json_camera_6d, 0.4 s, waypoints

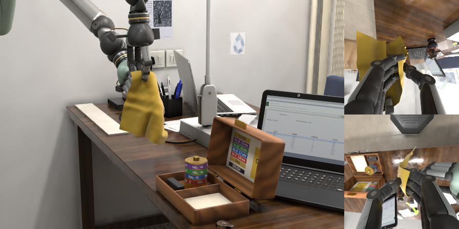R -81 -111 1493, 7 99 12, -39 -9 92, 0, tips 0 -8 144, 23 7 146, 0 9 146, -23 8 146. L -70 -46 1580, 52 77 -38, 75 -21 62, 0, tips 0 8 145, 23 -2 146, 0 -8 148, -23 -2 146. Base. Camera 529, 0 -97 -24
{"right": {"position": [-0.081, -0.111, 1.493], "rotation": [-0.920, 0.116, -0.375, -0.386, -0.086, 0.919], "gripper": 0.000, "thumb": [0.000, -0.008, 0.144], "index": [0.023, 0.007, 0.146], "middle": [0.000, 0.009, 0.146], "ring": [-0.023, 0.008, 0.146]}, "left": {"position": [-0.070, -0.046, 1.580], "rotation": [-0.400, 0.609, 0.685, 0.754, -0.205, 0.624], "gripper": 0.000, "thumb": [0.000, 0.008, 0.145], "index": [0.023, -0.002, 0.146], "middle": [0.000, -0.008, 0.148], "ring": [-0.023, -0.002, 0.146]}, "base": [0.000, 0.000, 0.000]}

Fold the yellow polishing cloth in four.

{"right": {"position": [-0.088, -0.110, 1.496], "rotation": [-0.919, 0.119, -0.376, -0.387, -0.086, 0.918], "gripper": 0.000, "thumb": [0.000, -0.007, 0.143], "index": [0.023, 0.006, 0.146], "middle": [0.000, 0.007, 0.146], "ring": [-0.023, 0.009, 0.146]}, "left": {"position": [-0.060, -0.057, 1.590], "rotation": [-0.321, 0.513, 0.796, 0.864, -0.185, 0.467], "gripper": 0.000, "thumb": [0.000, 0.003, 0.143], "index": [0.023, -0.002, 0.146], "middle": [0.000, -0.002, 0.146], "ring": [-0.023, -0.002, 0.146]}, "base": [0.000, 0.000, 0.001]}
